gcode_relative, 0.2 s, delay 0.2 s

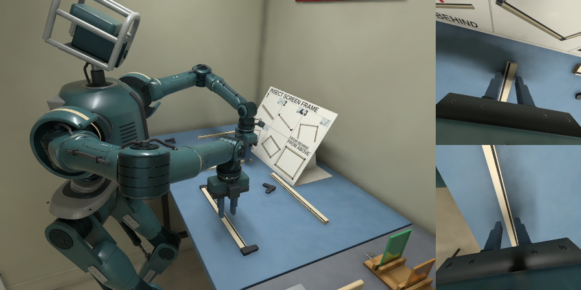R 436 -133 897, -1 -1 -100, 87 50 -1, 27. L 477 258 874, 1 -1 -100, 50 -86 1, 31. Base. Camera 481 -791 1436, -10 89 -44, 99 12 1

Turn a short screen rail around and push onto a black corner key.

T2 G91 G1 X0.3 Y-0.3 Z-2.7
